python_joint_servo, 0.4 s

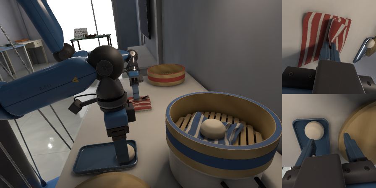R joints -6 1 104 0 -105 -6, 436 -180 86, 0 0 -100, 21 -98 0, 68. L joints 21 7 78 38 -95 -15, 466 216 34, 7 -62 -78, 8 -78 63, 4. Torso joints 713. Base. Camera 512 -518 390, -3 91 -42, 100 -1 -9
right.servo_j([-0.101, 0.009, 1.818, -0.003, -1.825, -0.112])
right.gripper.move(0.068)
left.servo_j([0.360, 0.130, 1.357, 0.655, -1.662, -0.254])
left.gripper.move(0.004)
torso.move(0.713)
base.move(0.000, 0.000, 0.000)

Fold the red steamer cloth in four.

right.servo_j([-0.102, 0.010, 1.817, -0.004, -1.825, -0.111])
left.servo_j([0.379, 0.140, 1.319, 0.670, -1.656, -0.274])
left.gripper.move(0.005)
